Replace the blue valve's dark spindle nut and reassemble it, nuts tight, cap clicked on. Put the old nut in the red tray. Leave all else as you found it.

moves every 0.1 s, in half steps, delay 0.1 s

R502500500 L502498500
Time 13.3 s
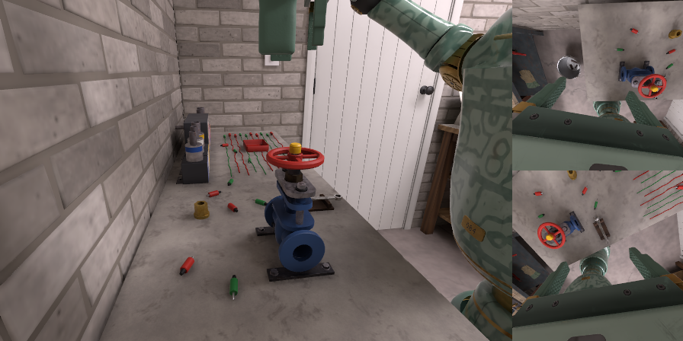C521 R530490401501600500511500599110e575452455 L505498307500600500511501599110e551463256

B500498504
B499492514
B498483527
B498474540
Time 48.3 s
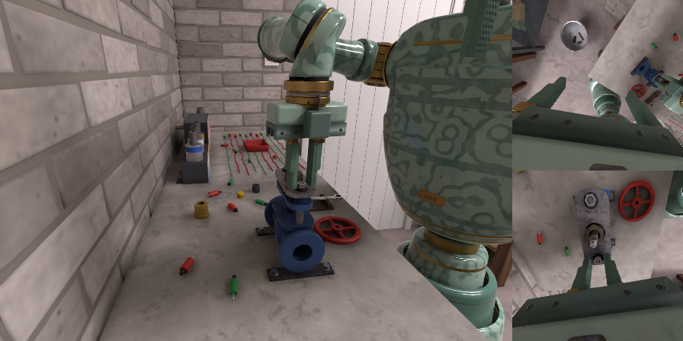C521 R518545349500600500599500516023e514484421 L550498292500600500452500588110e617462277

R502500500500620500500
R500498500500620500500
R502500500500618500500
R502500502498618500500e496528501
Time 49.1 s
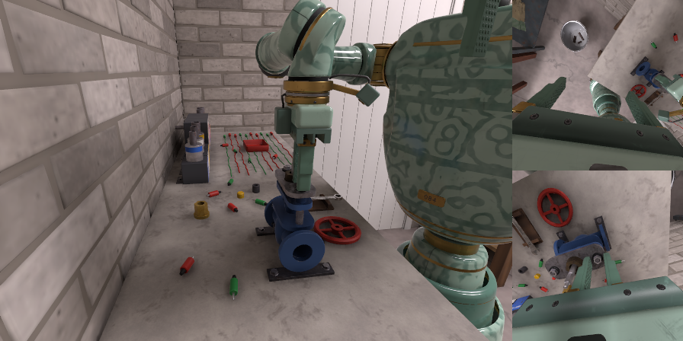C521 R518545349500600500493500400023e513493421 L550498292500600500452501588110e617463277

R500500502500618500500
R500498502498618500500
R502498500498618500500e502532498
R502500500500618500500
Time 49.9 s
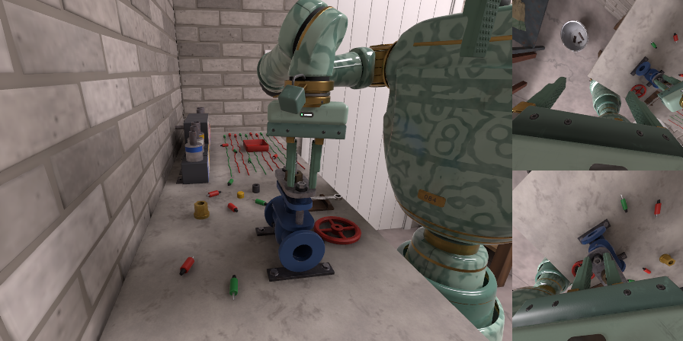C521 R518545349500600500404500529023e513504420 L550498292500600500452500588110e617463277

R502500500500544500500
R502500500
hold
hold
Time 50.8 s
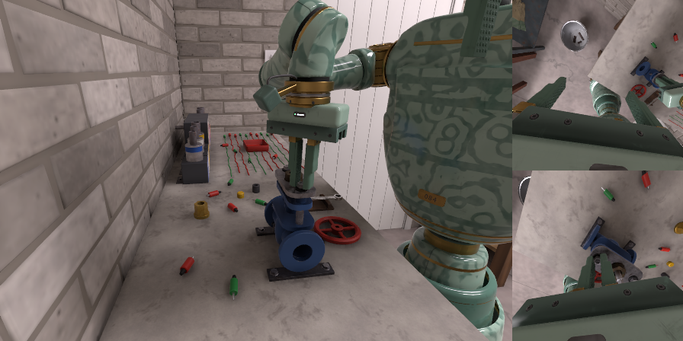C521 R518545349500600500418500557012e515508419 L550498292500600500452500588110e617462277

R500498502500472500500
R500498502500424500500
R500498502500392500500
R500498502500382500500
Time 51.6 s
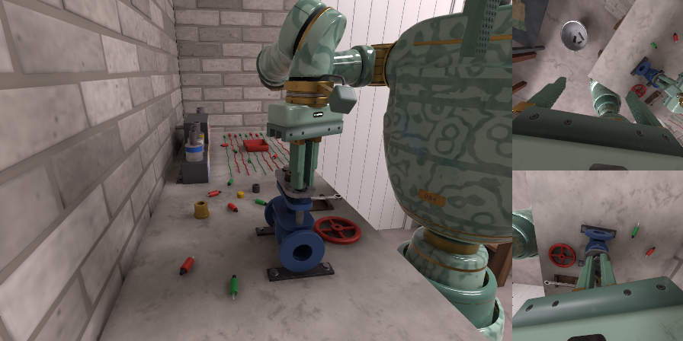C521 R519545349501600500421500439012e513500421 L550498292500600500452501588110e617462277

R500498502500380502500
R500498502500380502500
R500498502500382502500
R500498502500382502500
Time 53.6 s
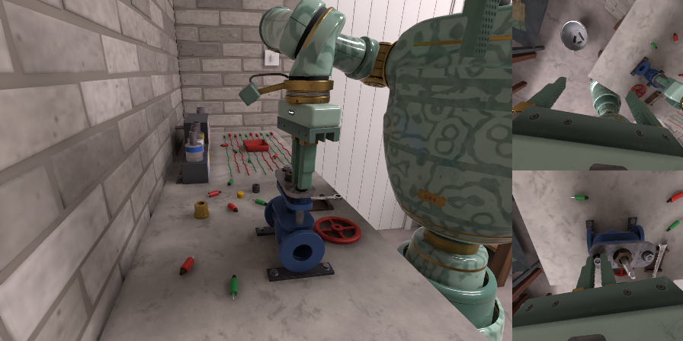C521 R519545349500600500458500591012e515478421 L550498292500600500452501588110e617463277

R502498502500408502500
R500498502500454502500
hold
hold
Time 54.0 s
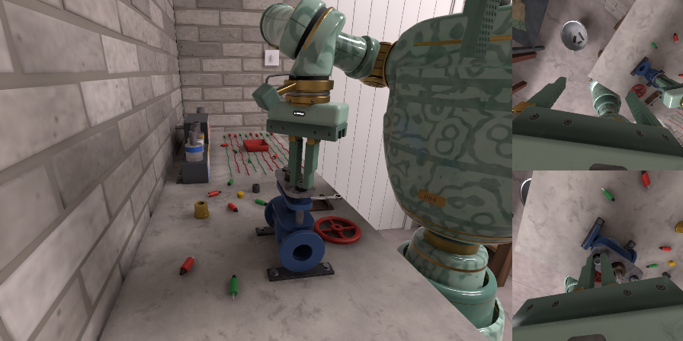C521 R519545349500600499418500557012e516477421 L550498292500600500452500588110e617463277

hold
hold
R500498502500500500511
hold
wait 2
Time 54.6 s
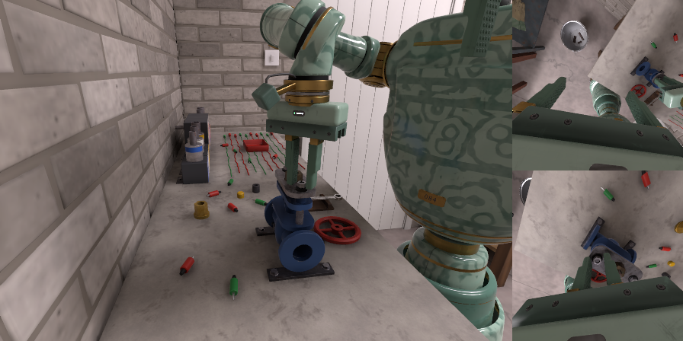C521 R519545349500600499418501557023e515477421 L550498292500600500452500588110e617463277

R502500500500528500500
R502500500500576500500
R502498502500608500500
R502498502500616500500
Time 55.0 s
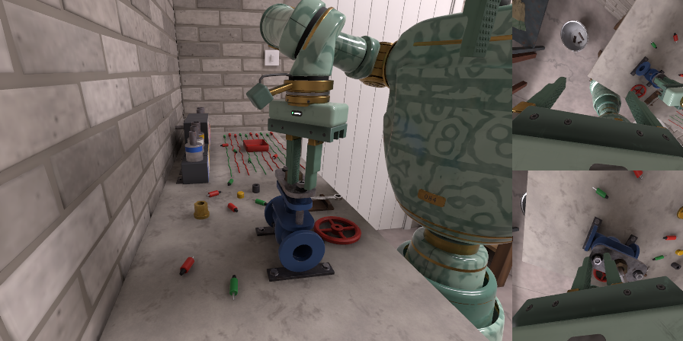C521 R519545349500600500435500576023e515477421 L550498292500600500452500588110e617463277

R500498502500618500500e494520503
R500500500498620500500
R500500500498620500500
R502500502500618500500
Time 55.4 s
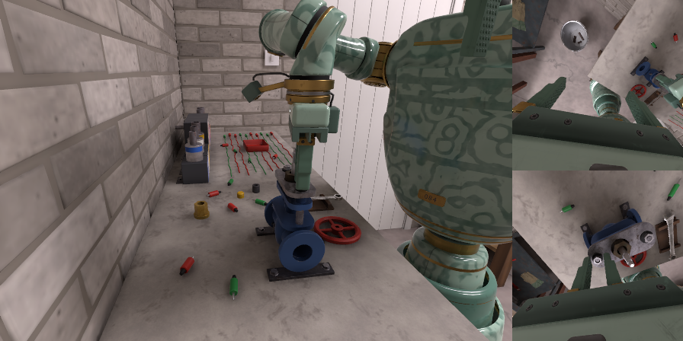C521 R519545349500600500529500596023e514481421 L550498292500600500452500588110e617462277

R500498500500618500500
R500498500498620500500
R502500502498620500500
R502500502498618500500
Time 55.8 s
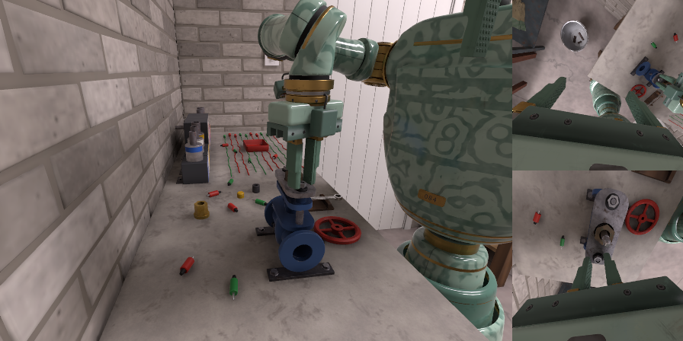C521 R519545349500600500593500537023e514484421 L550498292500600500452500588110e617462277

R500498500500618500500
R502498500500620500500
R502500500498620500500
R500500502498618500500e496526501
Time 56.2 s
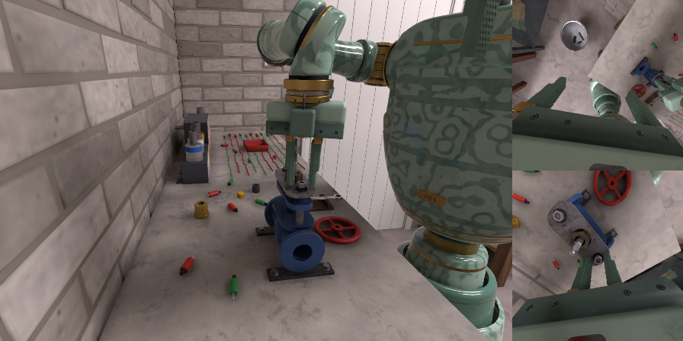C521 R519544349500600500592500460023e513486421 L550498292500600500452500588110e617462277

R500500502500618500500
R500500500500618500500
R502498500500618500500
R502498500498618500500
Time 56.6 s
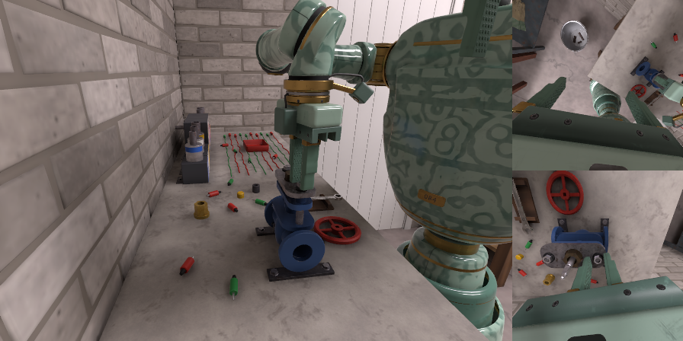C521 R518545349500600500515500401023e513492421 L550498292500600500452500588110e617463277

R500500500498620500500
R500500502500620500500e501532496
R502500502500618500500
R502500500500618500500
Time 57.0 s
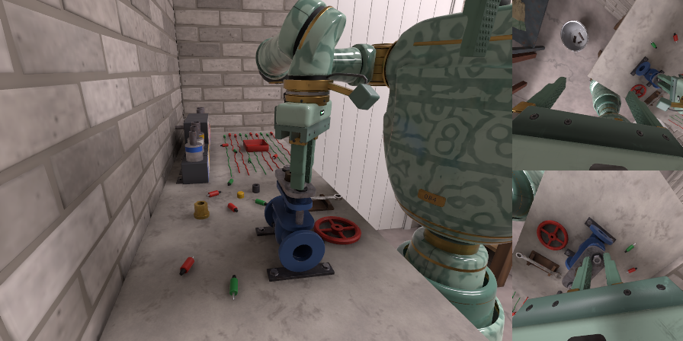C521 R518545349500600500432500427023e513499421 L550498292500600500452500588110e617462277

R500498500500618500500
R500498500498618500500
R500500502498618500500
R502500502500618500500
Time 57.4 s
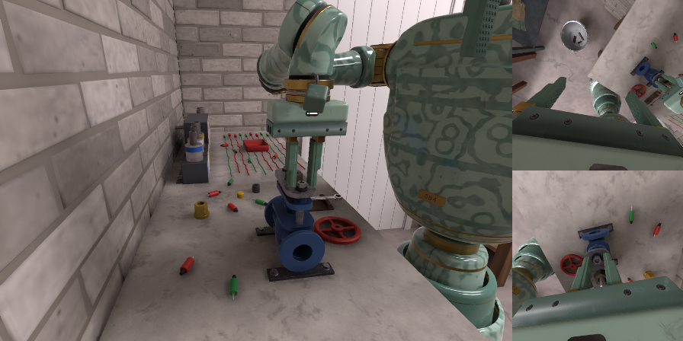C521 R518545349500600500400500507023e514504420 L550498292500600500452500588110e617462277

R502500500500592500500e507530491
R502498500500546500500
hold
hold
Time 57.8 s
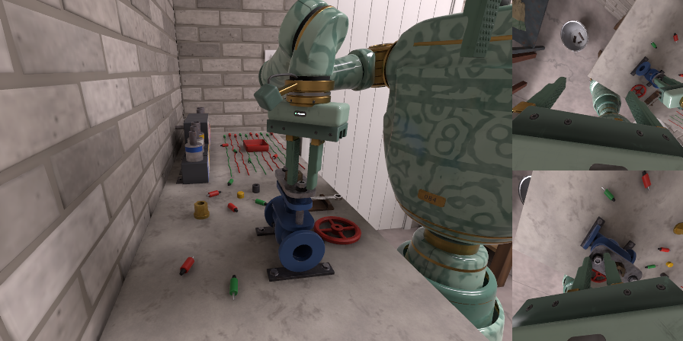C521 R518545349500600500418500558023e514508419 L550498292500600500452500588110e617463277

hold
hold
R500500500500500500477
hold
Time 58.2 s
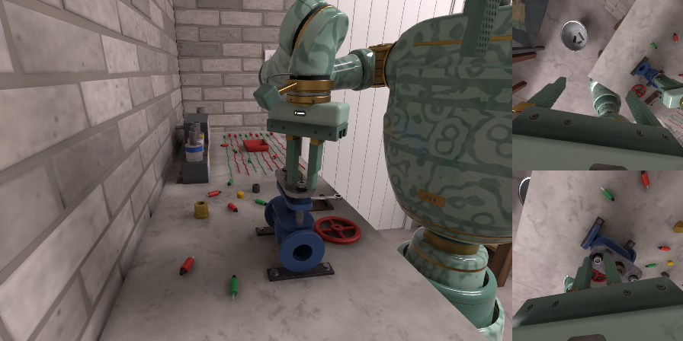C521 R518545349500600500418500557021e514508419 L550498292500600500452500588110e617463277

hold
hold
R500500502500474500500
R500498502500430500500
R500498502500400500500
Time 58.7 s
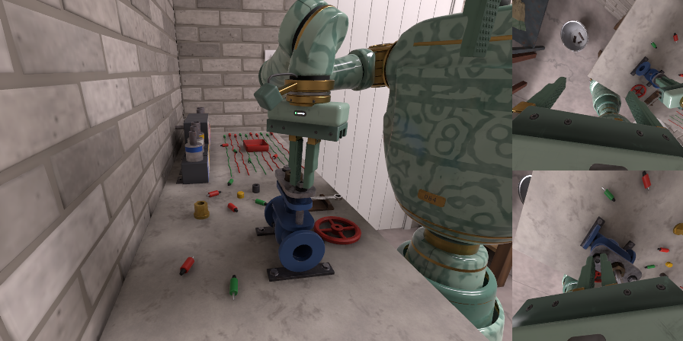C521 R518545349500600500414500551012e514507419 L550498292500600500452500588110e617463277

R500498502500390500500
R500498502502388500500
R500498502502386502500
R500498502500388502500
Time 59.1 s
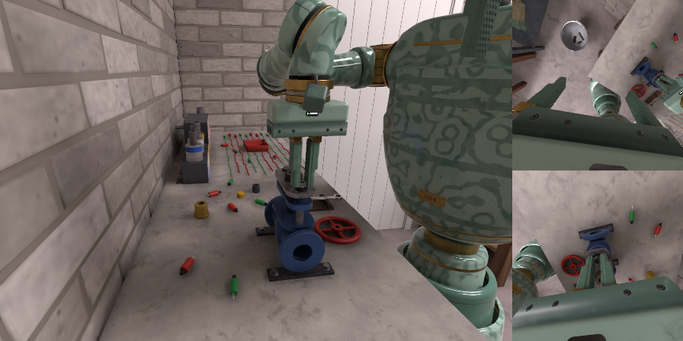C521 R519544349501600500403500475012e513502420 L550498292500600500452501588110e617463277

R500498502500388502500
R500498502502388502500e500478500
R500498502502388502500
R500498502500388502500
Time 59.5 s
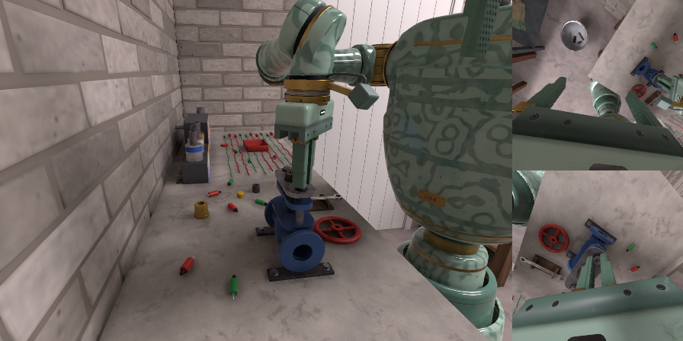C521 R519544349501600500464500407012e513495421 L550498292500600500452500588110e617462277

R500498502500388502500
R500498502500388502500
R500498502500390502500
R500498502502390502500
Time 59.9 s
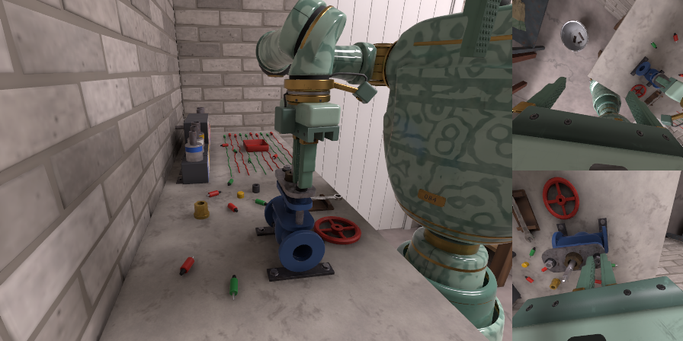C521 R519544349501600500536499407012e513491422 L550498292500600500452500588110e617463277

R500498502502388502500
R500498502500388502500
R500498502500390502500
R500498502502390502500
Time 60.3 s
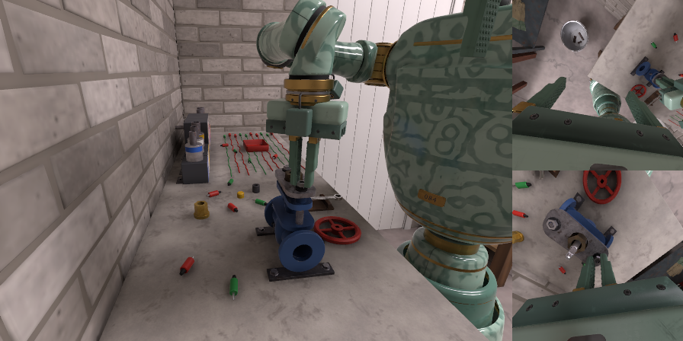C521 R519544349500600500593499464012e513487422 L550498292500600500452500588110e617463277

R500498502502388502500
R500498500500388502500e502492498
R500498500500388500500
R500498500500390500500
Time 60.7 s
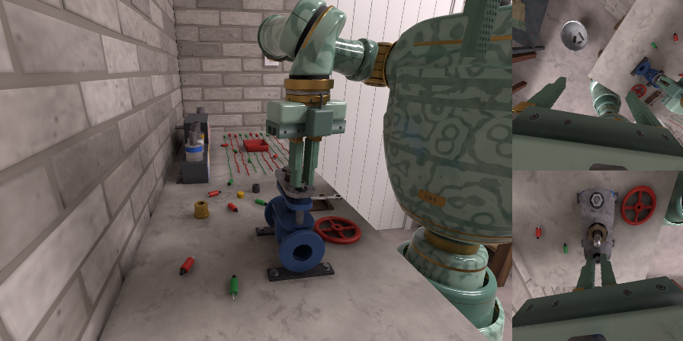C521 R519544349500600500584500555012e514483421 L550498292500600500452500588110e617463277

R500498500500390502500
R500498500500388502500
R500498500502388502500
R500498500502390502500
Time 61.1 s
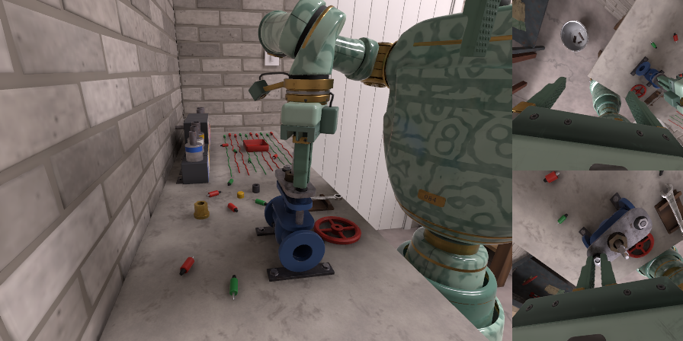C521 R519544349500600500526500597012e514480421 L550498292500600500452501588110e617463277

R502498500500390500500
R502498502500388500500
R502498502502388502500
R502498502502414502500
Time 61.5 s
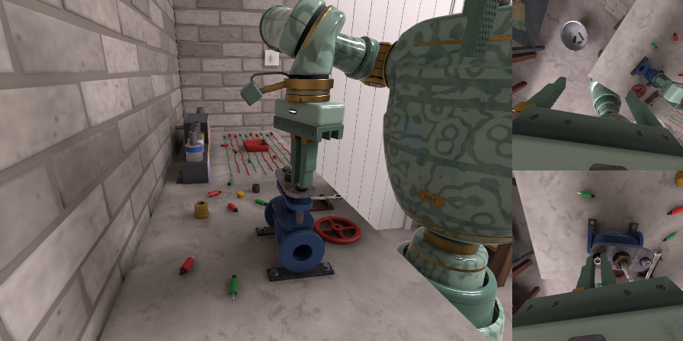C521 R519544349500600500445500584012e515478421 L550498292500600500452501588110e617463277

R502498502500458500500
hold
hold
hold
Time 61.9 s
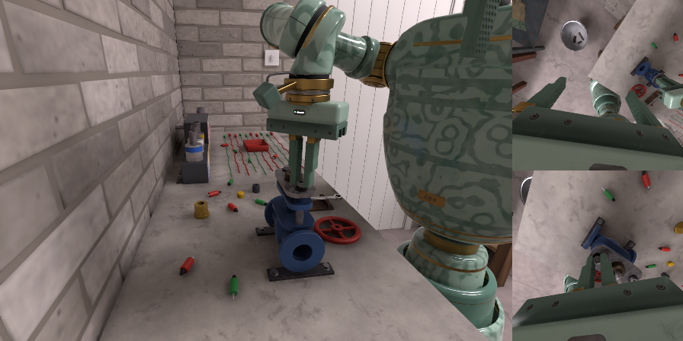C521 R519544349500600500417500556012e516477421 L550498292500600500452500588110e617463277

hold
R500498502500500500511
hold
hold
R502498500
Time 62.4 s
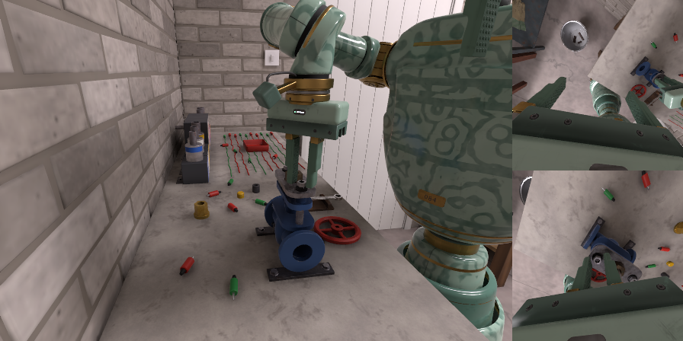C521 R519544349500600500417500556023e516477421 L550498292500600500452501588110e617463277

R502498500500522500500
R500500500500558500500
R500500502500584500500
R500500502500592500500
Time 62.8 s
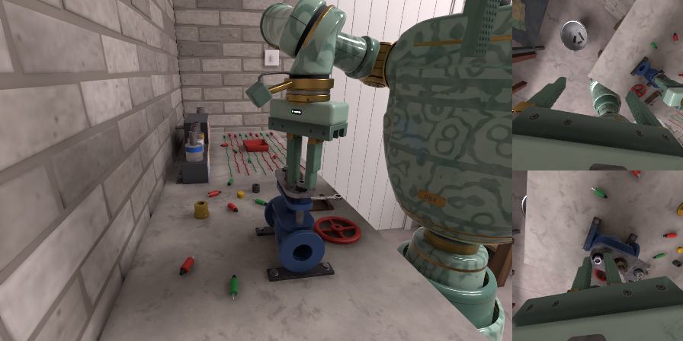C521 R519544349500600500443500582023e515477421 L550498292500600500452500588110e617463277

R502500500500592500500
R500498500500592500500e496516501
R500498502498572500500
R500500502498534500500
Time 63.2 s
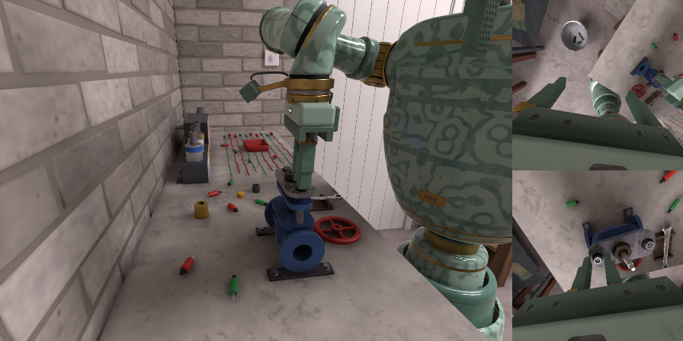C521 R519544349500600500499500600023e515479421 L550498292500600500452500588110e617463277

R502500502500508500500
hold
hold
R500498500
hold
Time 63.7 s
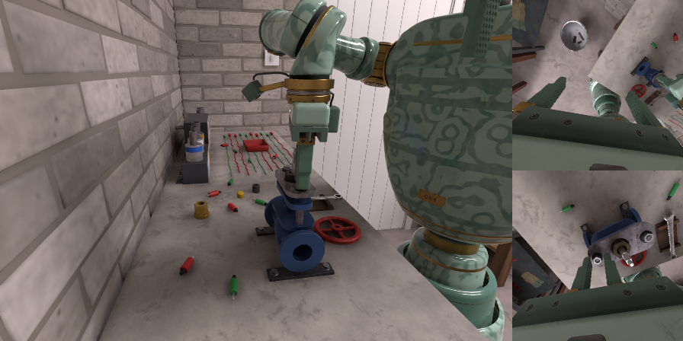C521 R519544349500600500507500600023e515480421 L550498292500600500452500588110e617463277

hold
R502500500500500500477
hold
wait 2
R500498502500494500500
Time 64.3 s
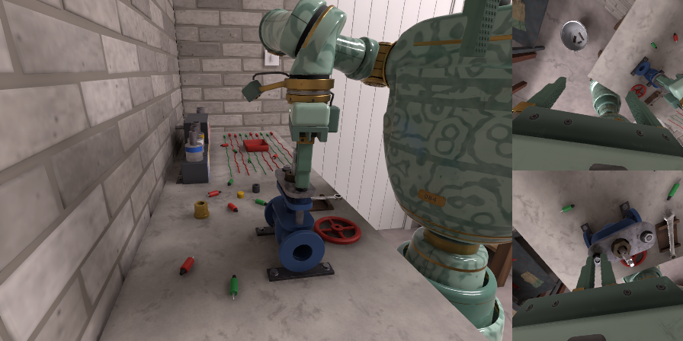C521 R519544349500600500507500600012e515480421 L550498292500600500452501588110e617463277

R500498500500466500500
R500498500500436500500
R500498500500420500500
R500498500500424500500
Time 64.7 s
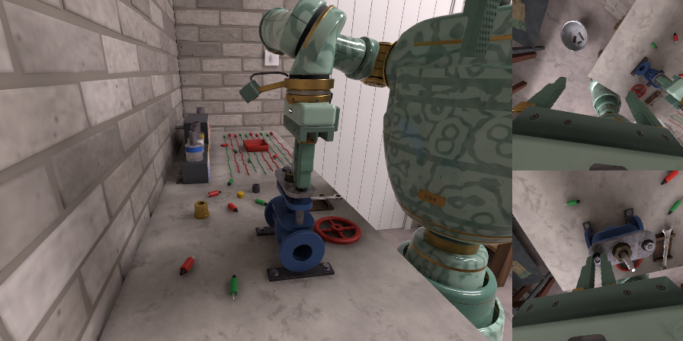C521 R519544349500600500482500598012e515479421 L550498292500600500452501588110e617463277

R500494500500454500500
R500490500500484502500
R500492500
R502496502500500500500
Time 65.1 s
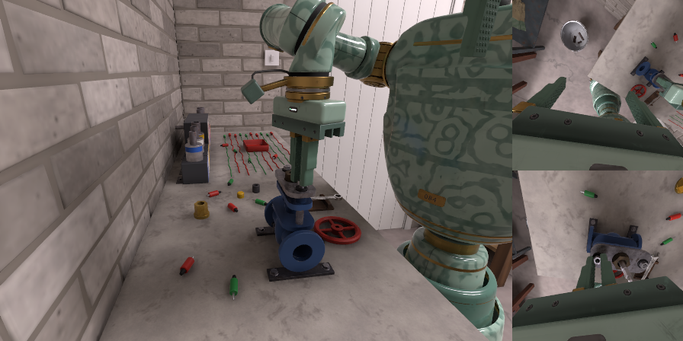C521 R518543349500600500448500586012e515477421 L550498292500600500452501588110e617462277

hold
hold
hold
R500488500
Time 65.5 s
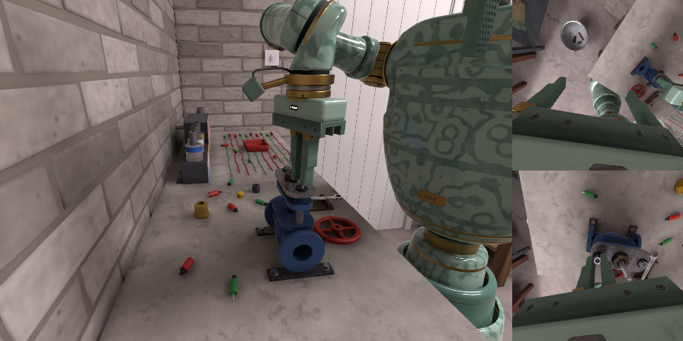C521 R519543349500600500448500586012e515477421 L550498292500600500452501588110e617463277

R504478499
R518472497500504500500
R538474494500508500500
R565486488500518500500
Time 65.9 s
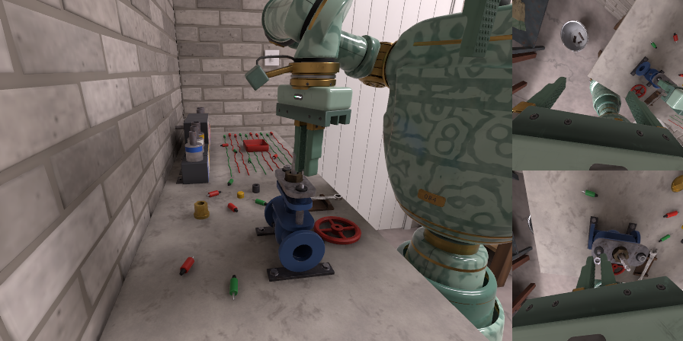C521 R521538349500600500450500587012e516475421 L550498292500600500452501588110e617462277

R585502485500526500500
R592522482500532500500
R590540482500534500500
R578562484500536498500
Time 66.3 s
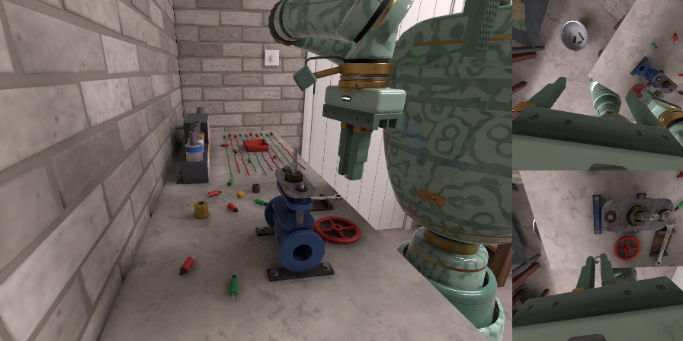C521 R541542345499600500472499596012e519476413 L550498292500600500452501588110e617462277

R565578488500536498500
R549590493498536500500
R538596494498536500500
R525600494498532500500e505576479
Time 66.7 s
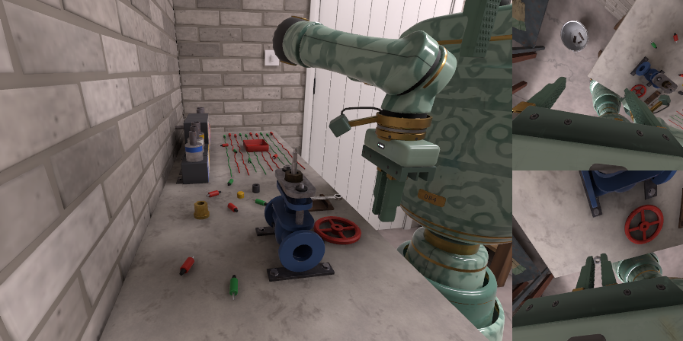C521 R552558343500600500495500600012e521485407 L550498292500600500452501588110e617462277

R514600496500526500500e506576485
R508588499500516500500
R504572501498508500500
R502550500
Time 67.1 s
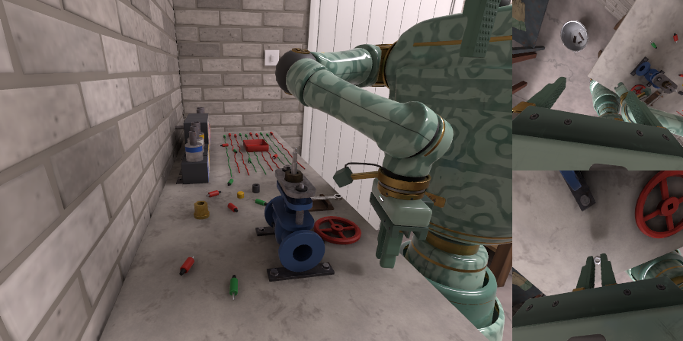C521 R555579342500600501512499599012e522501403 L550498292500600500452501588110e617463277

R500530500
R498514502
R500506502500500500500
hold
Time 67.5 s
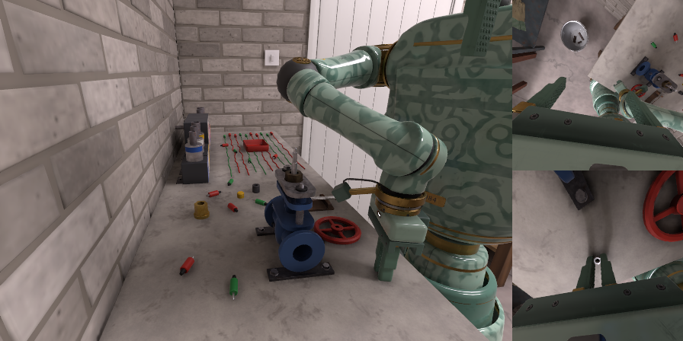C521 R555584342500600500513500599012e523505403 L550497292500600500452501588110e617463277

hold
hold
R500506502500500500520
hold
hold
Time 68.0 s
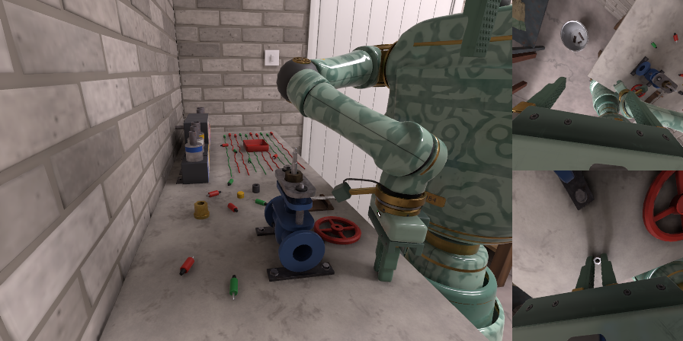C521 R555584342500600500513500599027e523505403 L550498292500600500452500588110e617463277

hold
hold
R500494502
R500482502
R500458500500506500500
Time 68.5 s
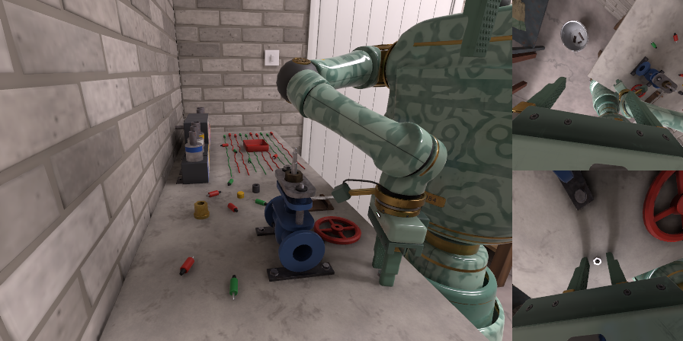C521 R555584342500600500513500599032e523505403 L550498292500600500452500588110e617463277

R498436500500516500500
R494416503500530500500
R490406503500544500500
R483402505500556500500
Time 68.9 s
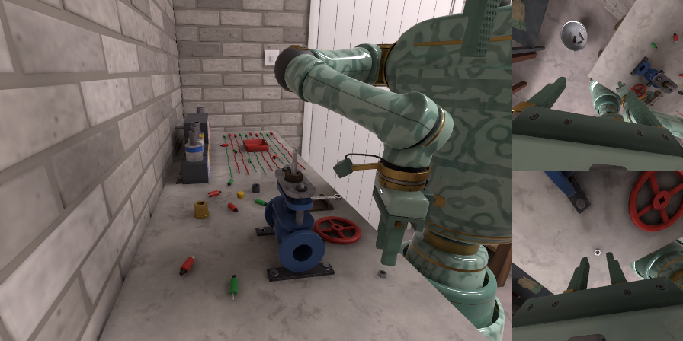C521 R554568342500600500529500596032e521494405 L550498292500600500452500588110e617463277

R473404506500564500500e489458524
R461408510500566500500
R447416512500566500500
R431432514500566500500
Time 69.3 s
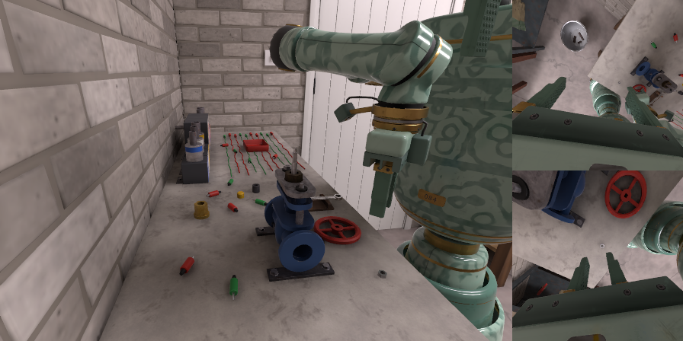C521 R548550343500600500565500576032e519487409 L550498292500600500452500588110e617462277

R420448516500566500500
R412466519500562500500
R412484519500552500500
R426502517500538500500
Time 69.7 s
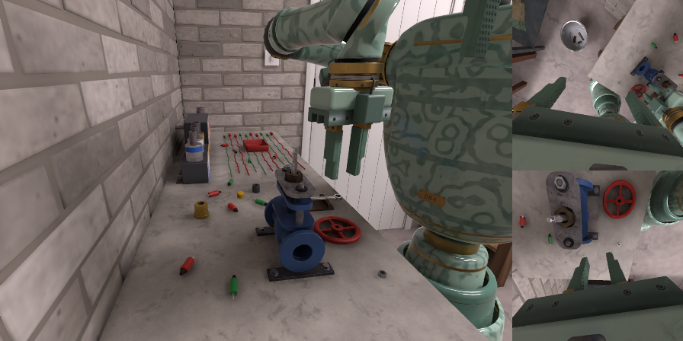C521 R529538347500600500595500531032e515482419 L550498292500600500452500588110e617462277

R445516512500524502500
R471522506500510502500
R492520501
R500512500
